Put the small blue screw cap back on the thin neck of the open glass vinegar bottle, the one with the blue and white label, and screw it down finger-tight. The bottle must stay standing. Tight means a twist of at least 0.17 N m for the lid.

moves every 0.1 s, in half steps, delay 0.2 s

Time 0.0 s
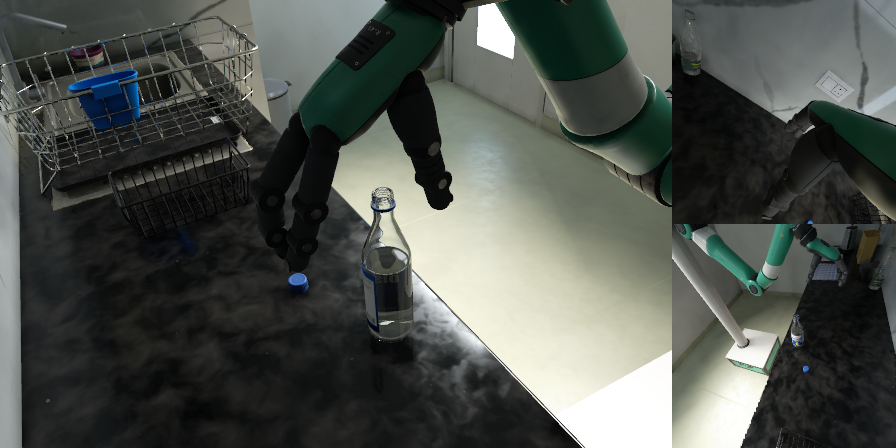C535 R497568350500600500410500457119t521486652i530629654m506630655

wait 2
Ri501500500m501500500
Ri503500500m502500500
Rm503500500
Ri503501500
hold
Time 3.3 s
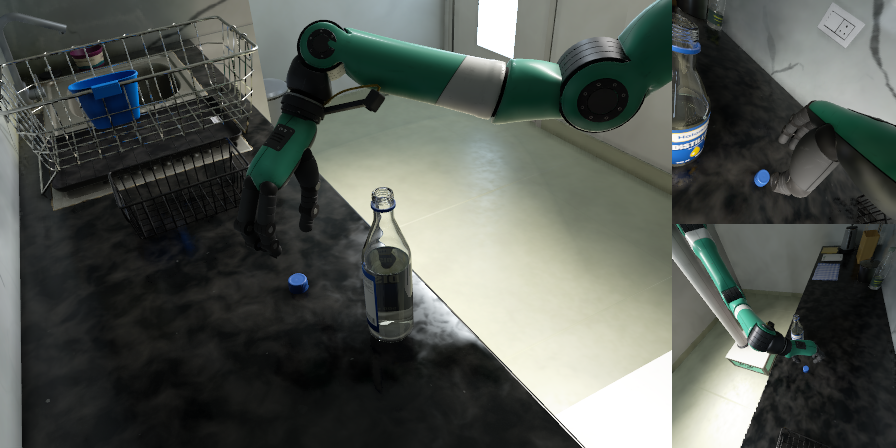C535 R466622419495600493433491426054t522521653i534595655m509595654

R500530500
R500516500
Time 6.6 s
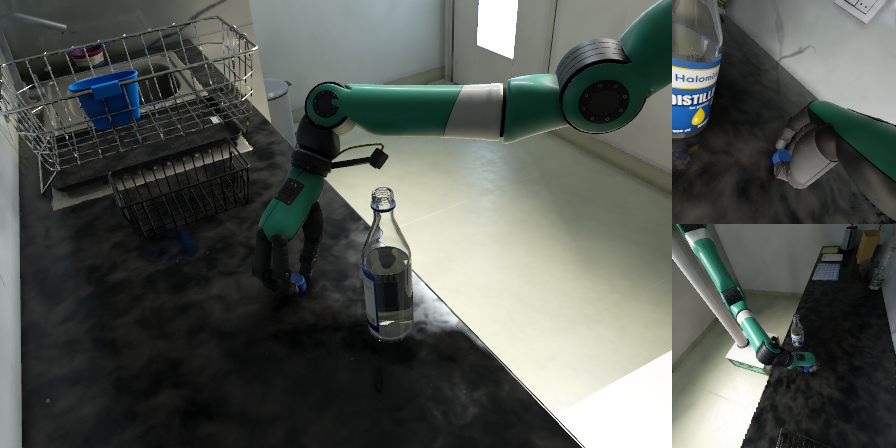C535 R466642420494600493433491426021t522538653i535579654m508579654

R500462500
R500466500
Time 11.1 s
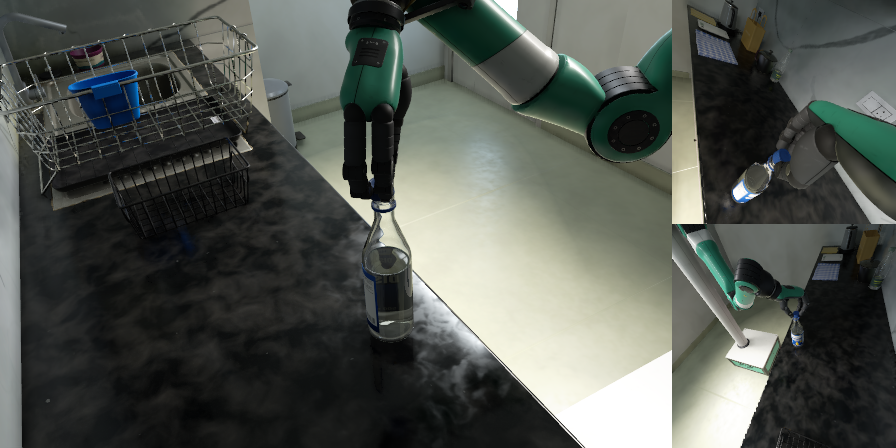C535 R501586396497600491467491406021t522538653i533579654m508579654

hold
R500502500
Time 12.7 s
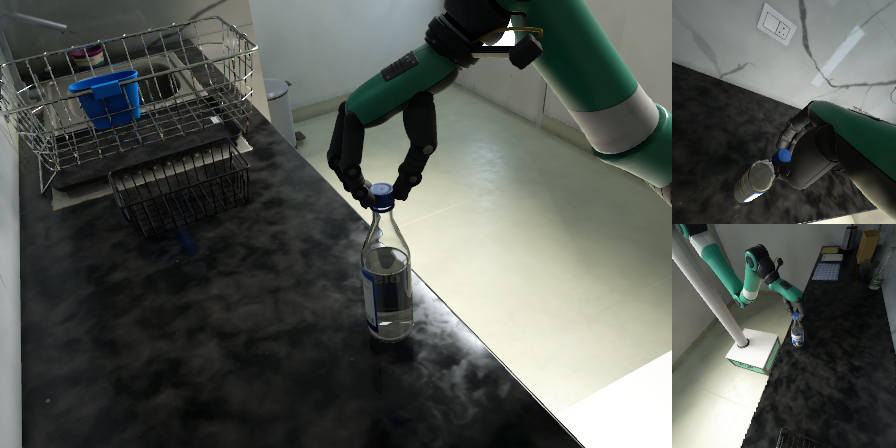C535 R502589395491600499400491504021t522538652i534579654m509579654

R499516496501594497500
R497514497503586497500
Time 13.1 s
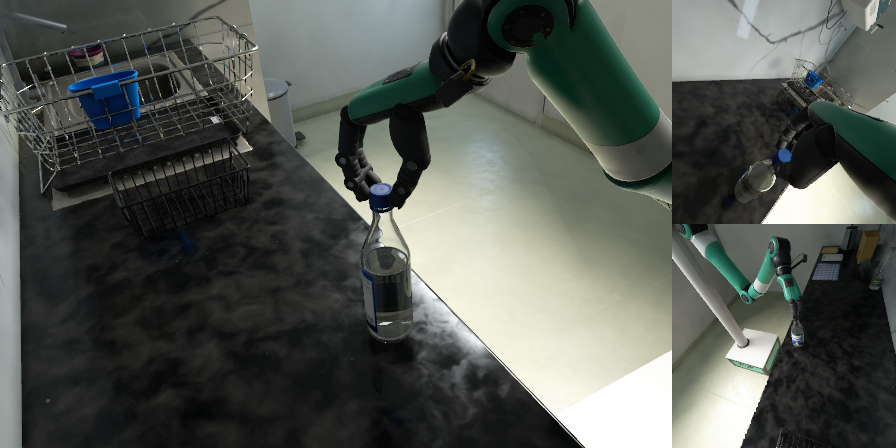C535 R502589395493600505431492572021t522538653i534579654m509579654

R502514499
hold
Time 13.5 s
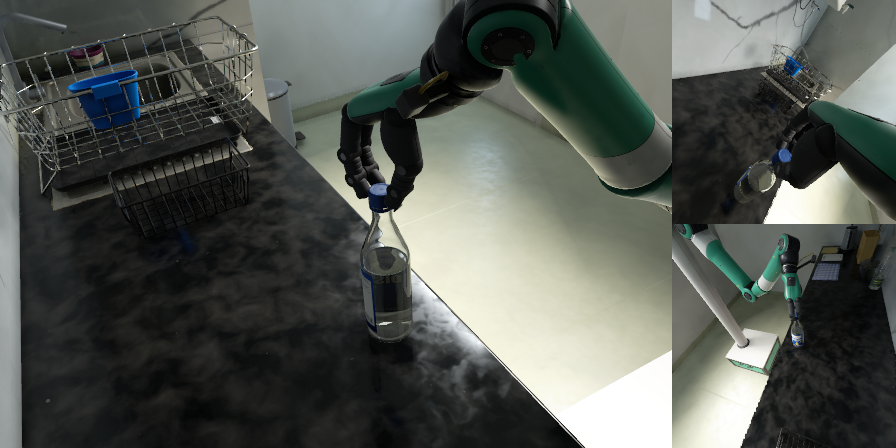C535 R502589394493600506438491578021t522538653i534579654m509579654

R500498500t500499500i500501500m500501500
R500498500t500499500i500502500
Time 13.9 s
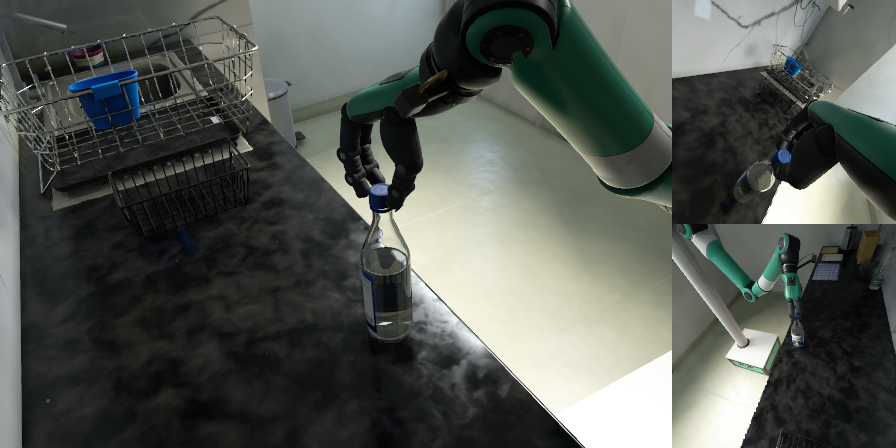C535 R502588394494600507438491578025t522535653i534580655m509580654

R498498501500498500500t500495500i499506500m500506500
R499498503500490500500t500493500i499506500m500508500
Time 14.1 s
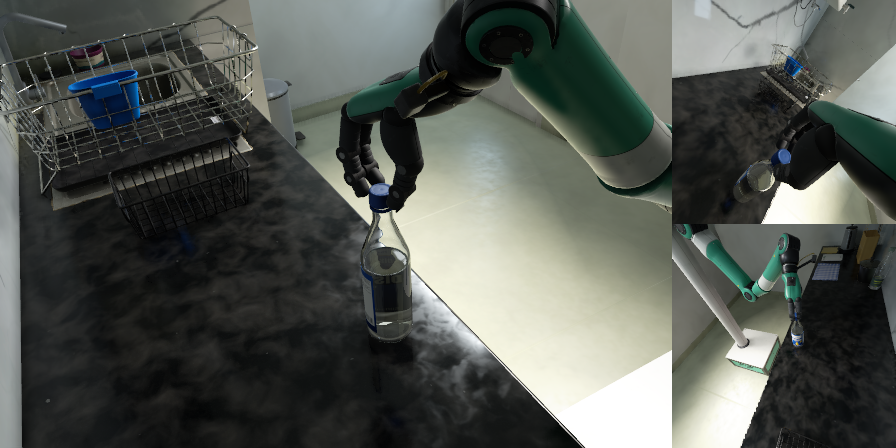C535 R502589394494600507438491578027t522534653i534581655m509581654

R501500502500476500500m500505500
R501500502500444500500t500498500m500501500
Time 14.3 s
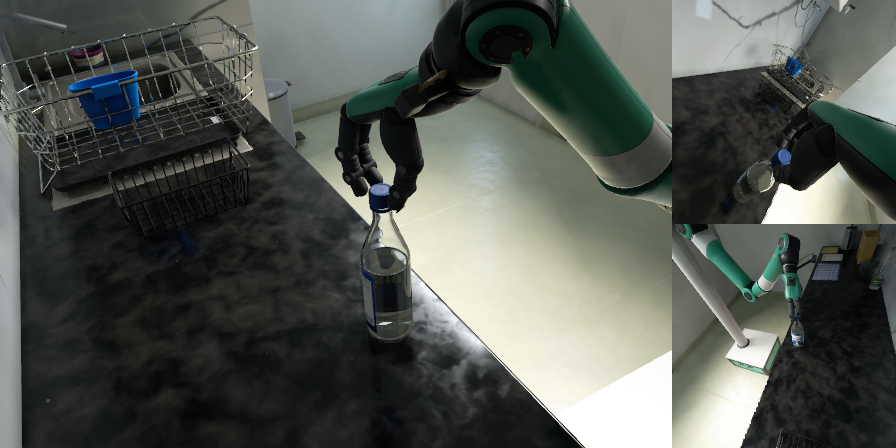C535 R501588395494600507437491577032t522532653i534584655m509584654

R501500502500412500500
R501498504498396501500
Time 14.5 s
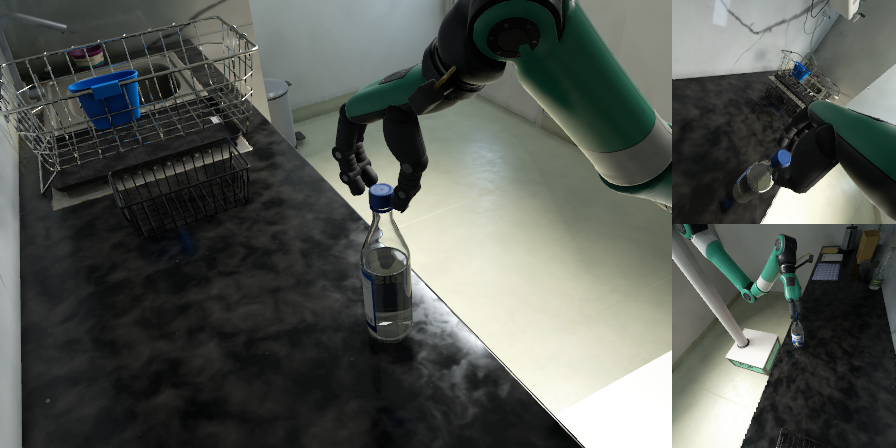C535 R501589395494600506427491568039t522528653i533587655m509588654

R503498501498392501500
R501498502498394501500
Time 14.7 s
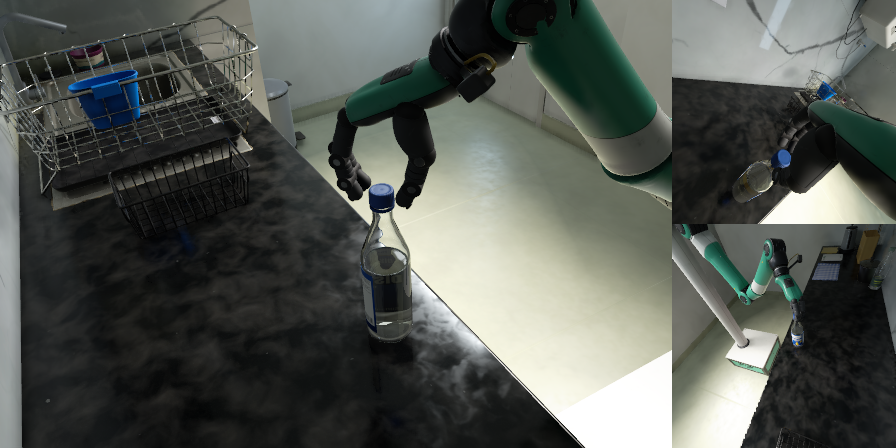C535 R501589395492600503404492527039t522529653i533587655m509587654

R501498502496394501500
R499498503496394501500
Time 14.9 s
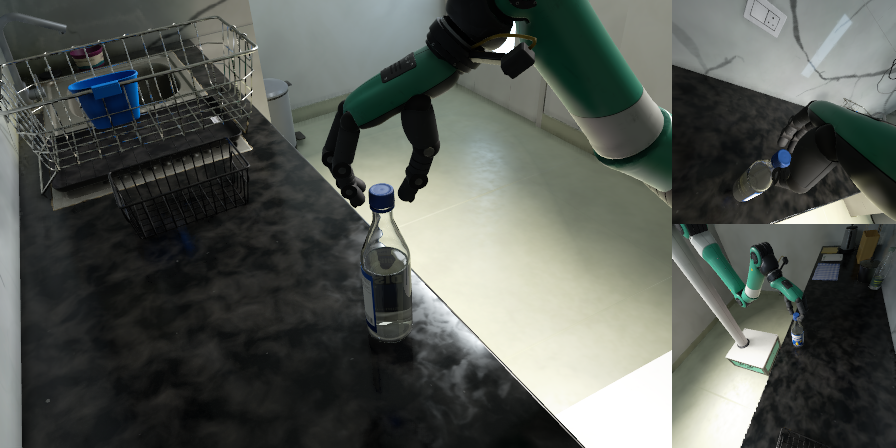C535 R501589395492600500401492487039t522529653i533587655m509587654

R499498504497394499500
R499498503497394499500
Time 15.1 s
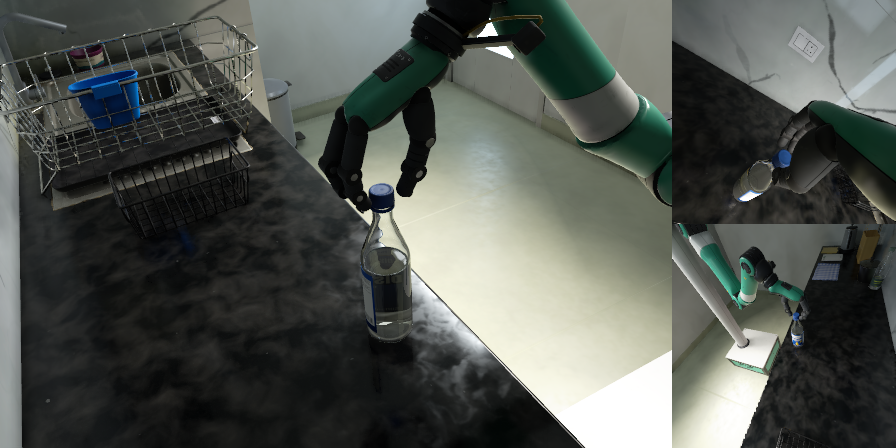C535 R502589395492600498410492457039t522529653i533587655m509587654

R497498503496402499500
R499498503497438499500
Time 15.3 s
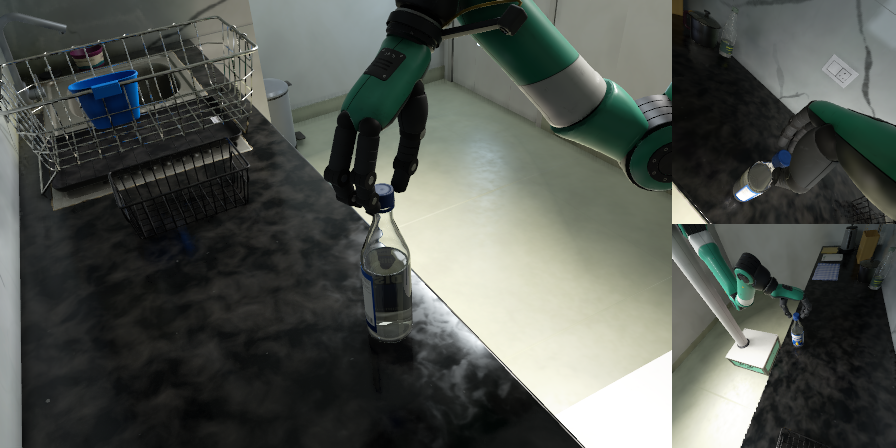C535 R502589395494600495434492425039t522529653i533587655m509587654

R499496503497478499500
R500498500
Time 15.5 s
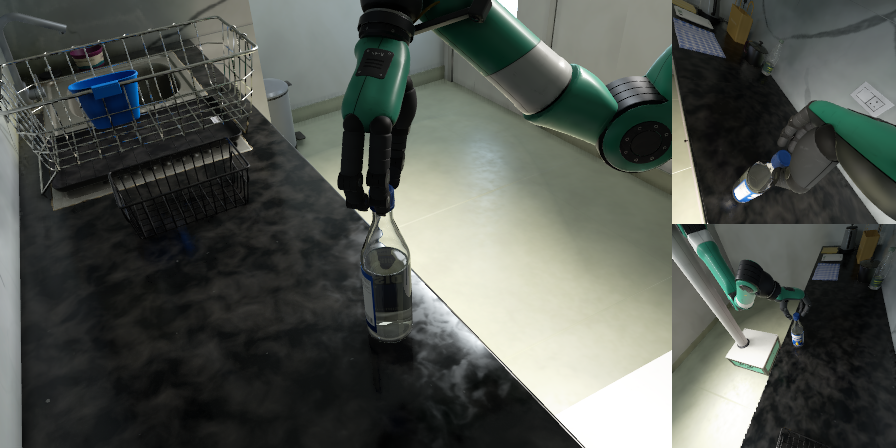C535 R501589395496600492465491407039t522529653i533587655m509587654

hold
R500500500
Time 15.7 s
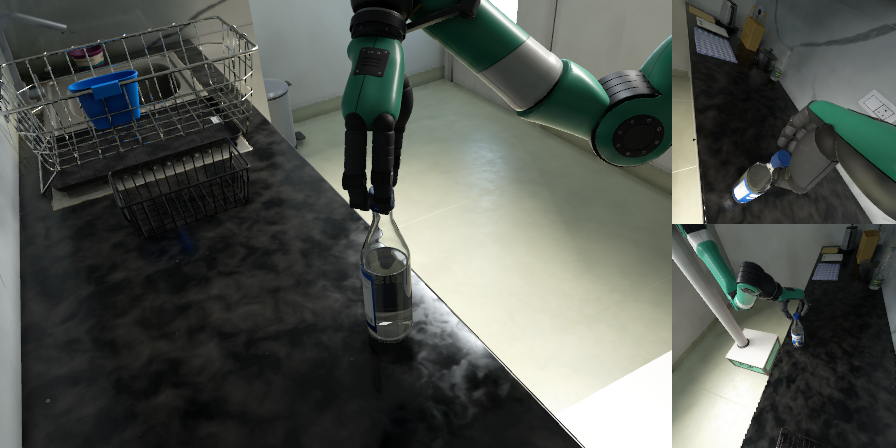C535 R501588395497600491466491406039t522529653i533587655m509587654

hold
Rt500505500i500494500m500496500
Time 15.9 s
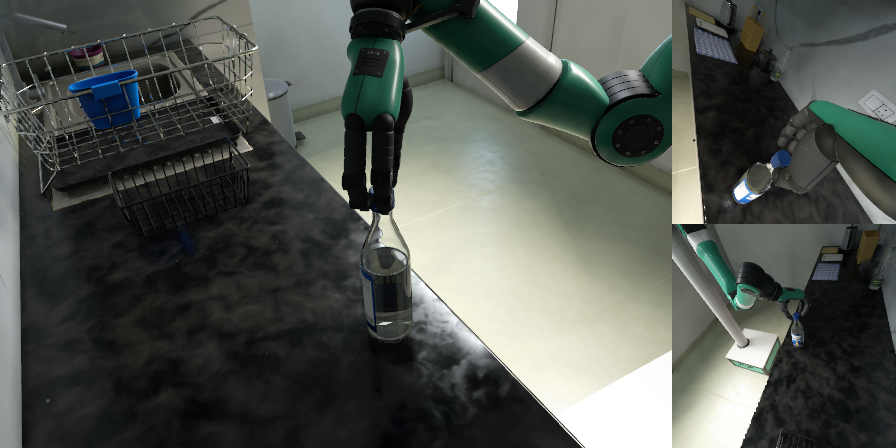C535 R501588395497600491466491406039t522529653i533587655m509587654

Rt500511500i500489500m500490500
Rt500511500i500488500m500489500
Rt500499500i500494500m500496500
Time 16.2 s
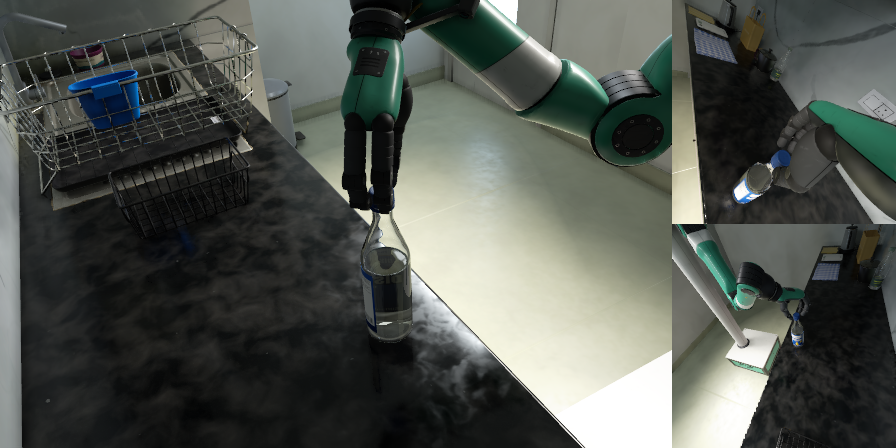C535 R501588395497600491466491406030t522533653i533582655m509583654

Rt500506498i500497499m500499499
Rt502522493i499491496m500493496
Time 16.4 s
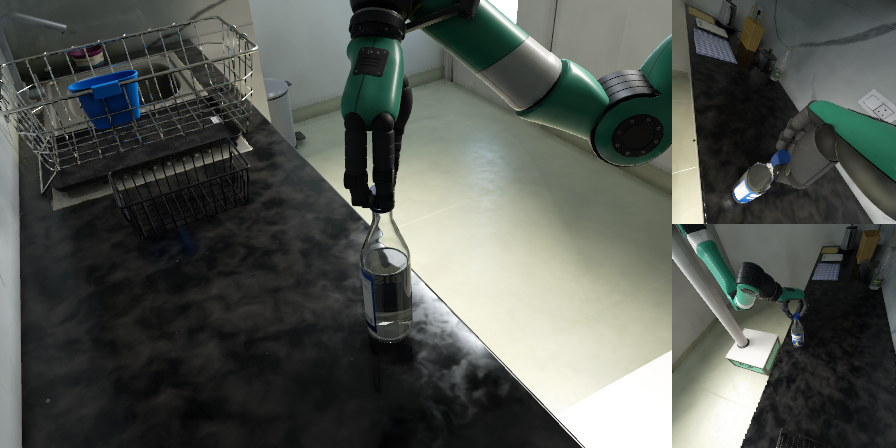C535 R501588395497600491466491406025t522533654i534578655m509579655

Rt504535487i498485494m499487494
Rt504537486i497482493m499484493
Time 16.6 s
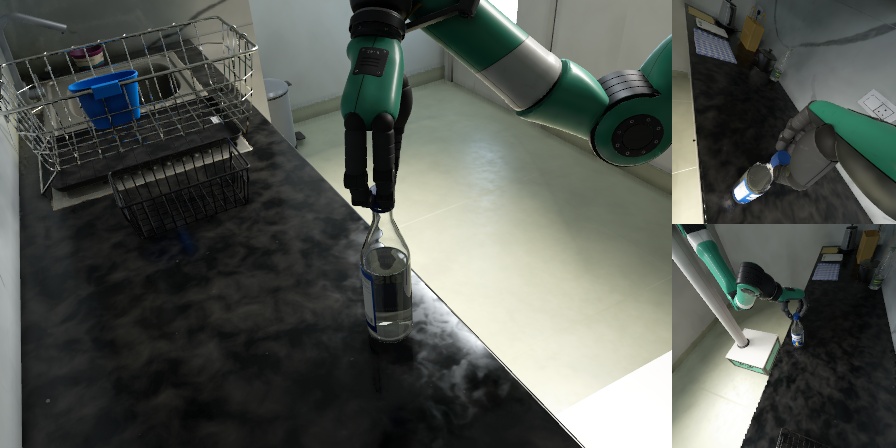C535 R501588395497600491466491406025t522534653i534578655m509580654

R500504500
R502512499
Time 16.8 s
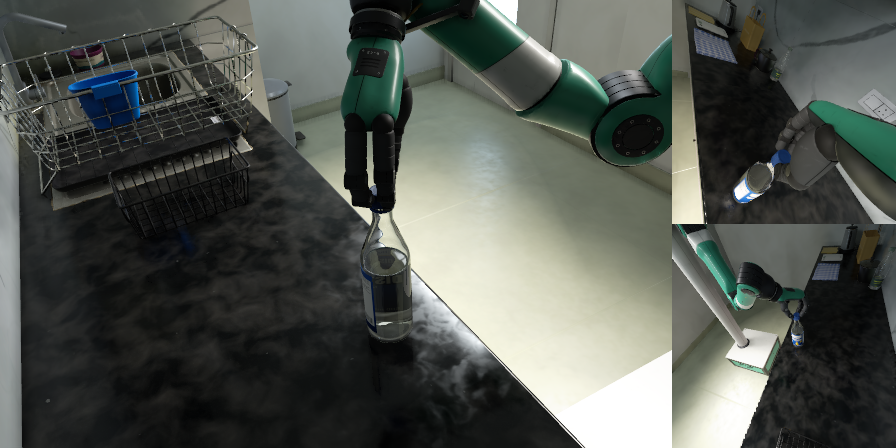C535 R501589395497600491466491406021t522537652i534578654m508579654

R502516499500522500500
R502516499501558497500i497482494
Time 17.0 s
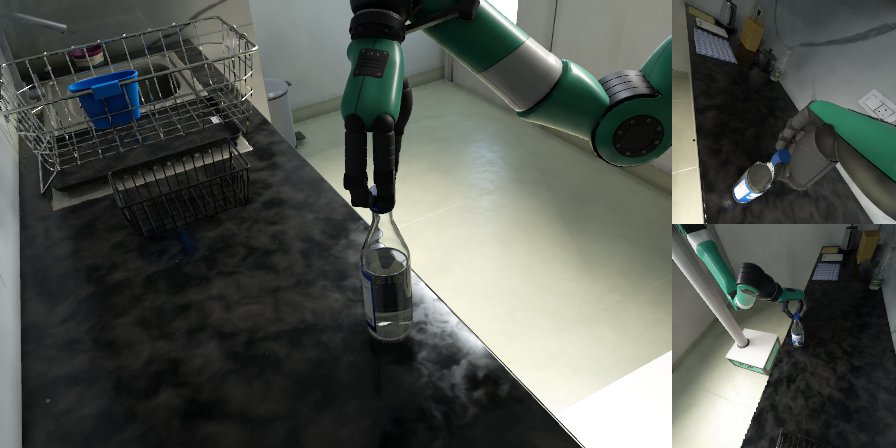C535 R501589395497600491466491406021t522537652i534577654m508579653

R501516497501584497500
R501516497500592500500
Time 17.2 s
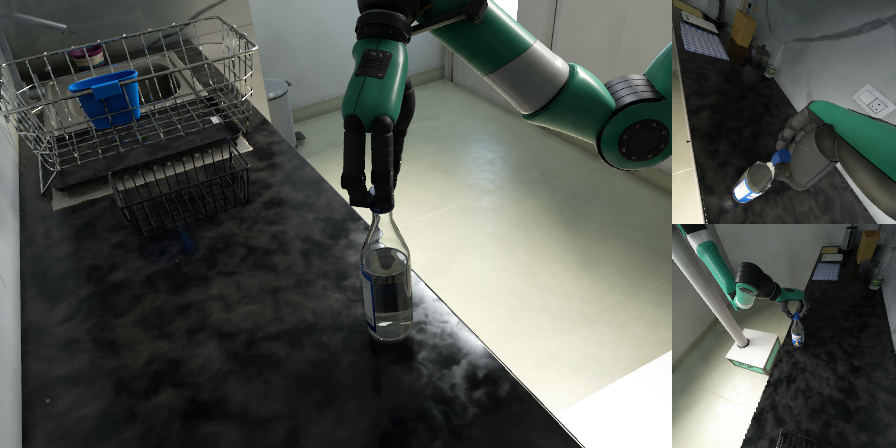C535 R502589395495600493448491415021t521537652i534577654m508579653

R501516497500592500500
R501516497500594500500
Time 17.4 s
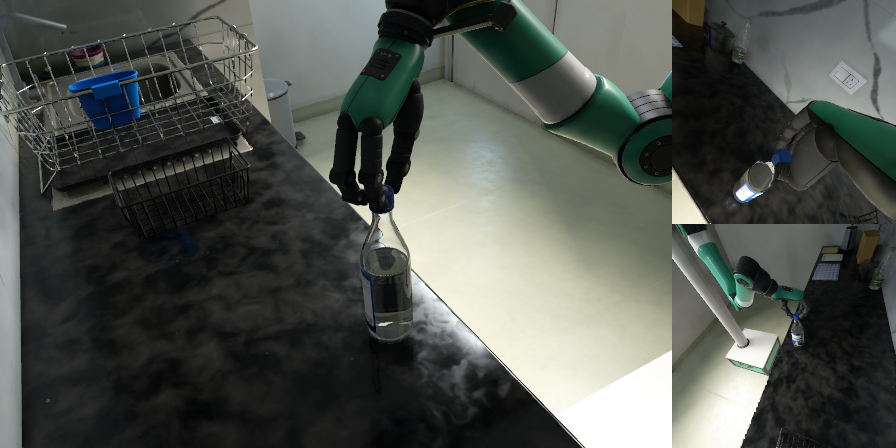C535 R501589395493600494422491438021t521537652i534578654m508579653

R502516499502594499500
R502516499502592499500
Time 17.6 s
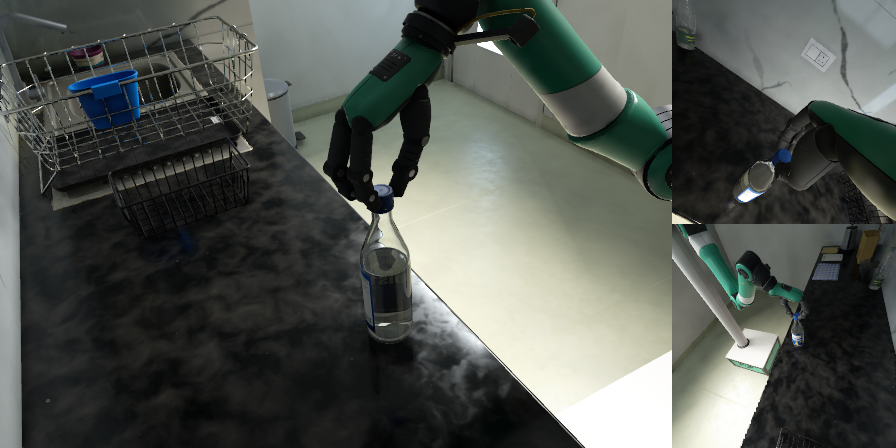C535 R501589395492600496405491469021t521537652i534578654m508579653

R501516497502592499500
R502514499502594499500
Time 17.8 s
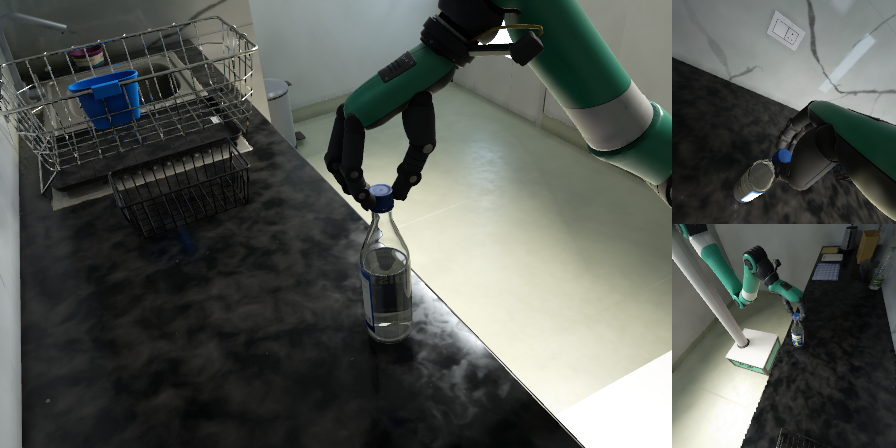C535 R501589395491600498401491495021t521537652i534578654m508579653

R500514500503594497500
R499514498503592497500
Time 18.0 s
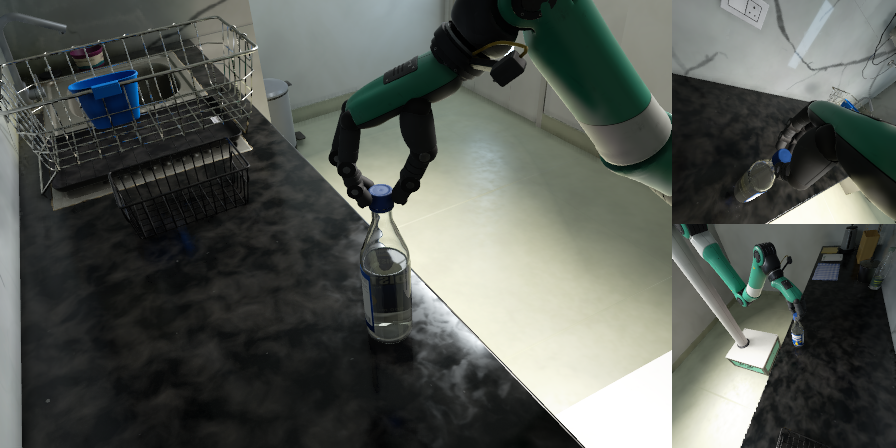C535 R502589395491600501405491530021t521537652i534578654m508579653

R499514498504572499500
R502514499504536499500
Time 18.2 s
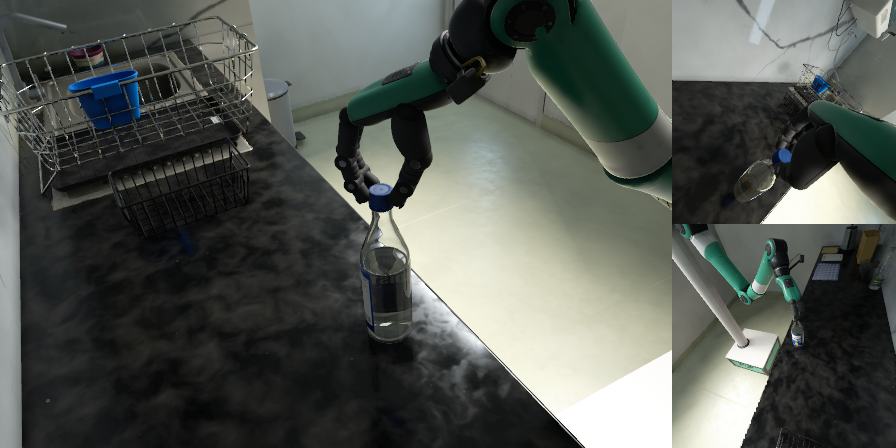C535 R501589395493600504427492567021t521537652i534578654m508579653

hold
hold
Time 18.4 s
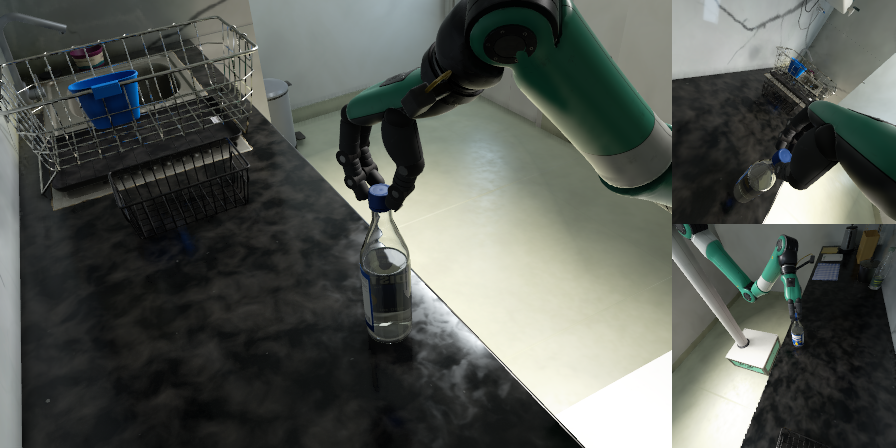C535 R501589395494600506438491578021t521537652i534578654m508579653

R500504500t503527491i497486495m500488495
R500496500t501509498i499495499m500496499
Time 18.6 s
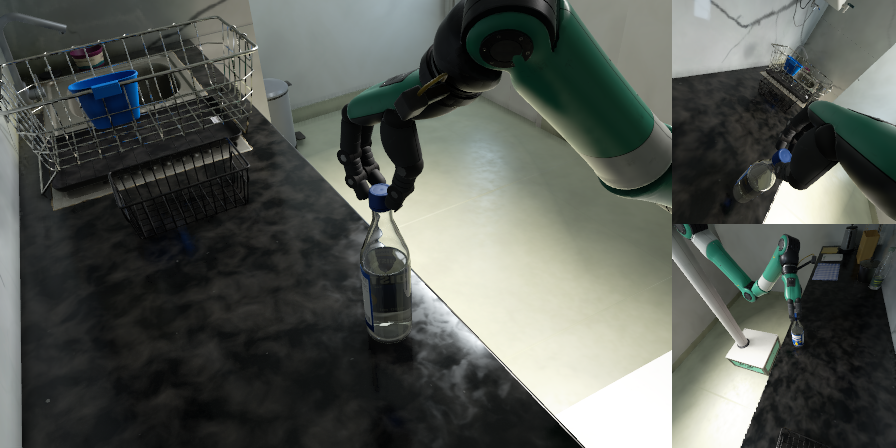C535 R501589395494600507438491578021t521537652i534578654m508579653

R501496502t500499500i500501500m500501500
R501496502m500501500
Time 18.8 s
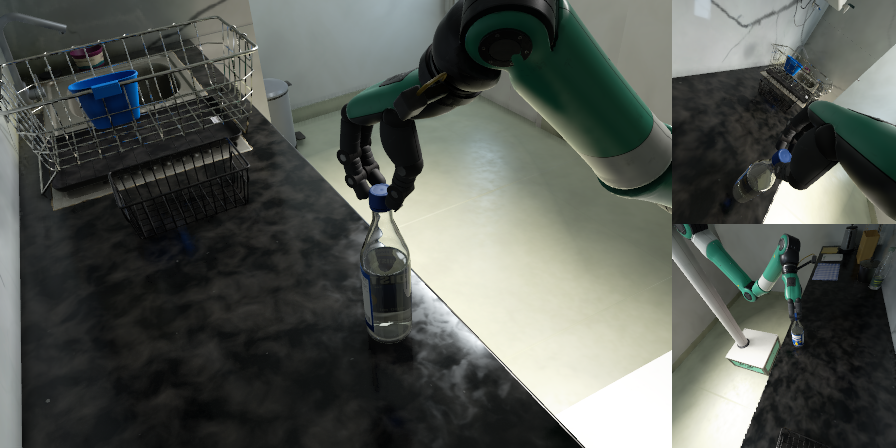C535 R501589395495600507438491578022t521537652i534578654m509579653

Rt500499500i500502500m500502500
R500498500500498500500t500499500i500502500m500502500
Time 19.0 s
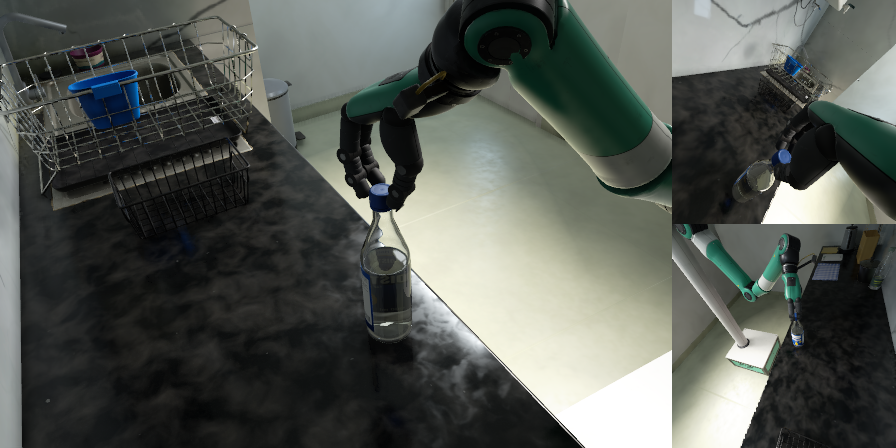C535 R502589395495600507438491578025t521535653i535579655m508581654

R499500498500490500500t500495500i500507500m500506500
R499502498500478500500t500494500i499508500m500506500
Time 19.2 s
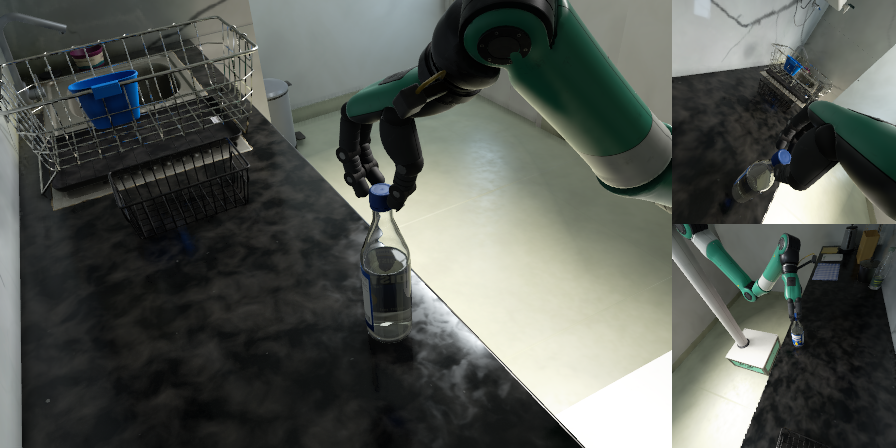C535 R502588395495600507437491578027t521534653i535581655m509582654

R500500500500450500500t500495500i499505500m500504500
R503500501498424501500
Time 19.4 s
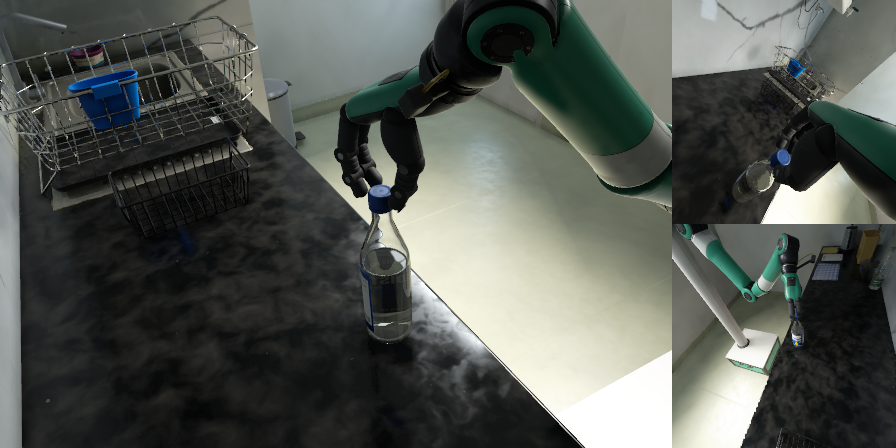C535 R501589395494600507432491572035t521530653i534586655m509586654

R503500503498414501500t500500501m500500501
R501500502498410501500
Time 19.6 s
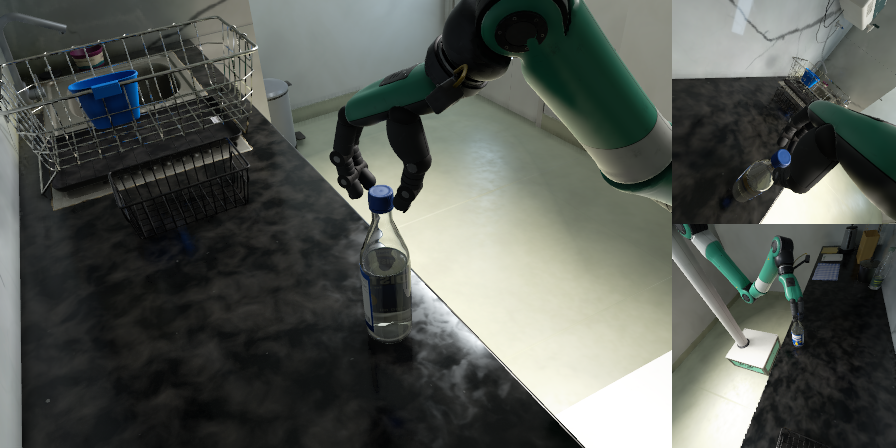C535 R501589395493600505414492550039t521528653i534587655m509587654

R501498502498410501500t500501500
R501498502498410501500
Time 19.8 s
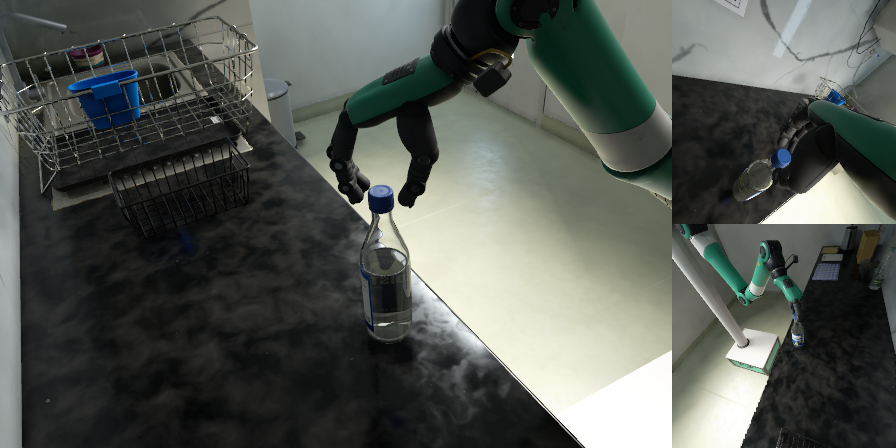C535 R501589395492600502402492518039t521528654i534587655m509587655

R501498502496410501500
R499500503496412501500
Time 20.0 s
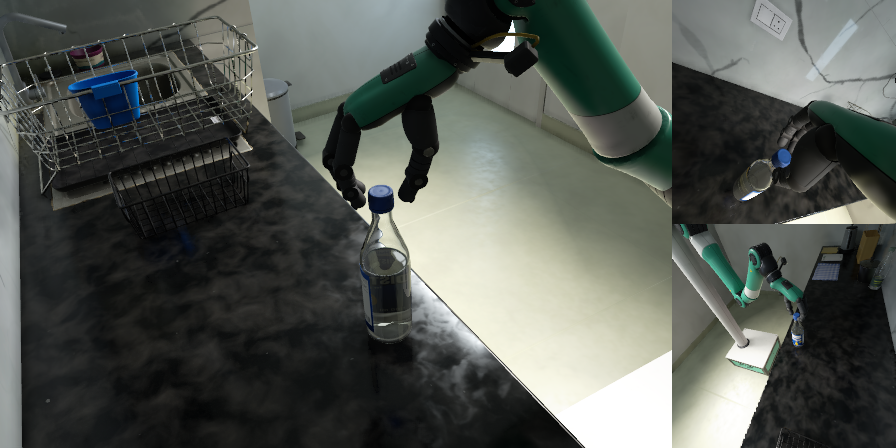C535 R502589395492600500402492484038t521529653i534587655m509587655

R499500503498412501500
R499498503497416499500
